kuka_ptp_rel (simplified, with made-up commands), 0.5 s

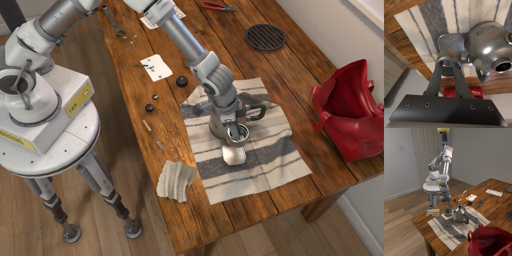R joints -45 49 -35 95 51 33 -39, 585 205 135, 29 10 -95, -35 94 -1, 25. Torso joints 304. Camera 679 -339 932, -24 52 -82, 91 41 0

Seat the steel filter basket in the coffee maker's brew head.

PTP_REL {A1 0.21, A2 0.23, A3 0.07, A4 -0.44, A5 -0.14, A6 0.67, A7 0.33}
GRIP(15.0)
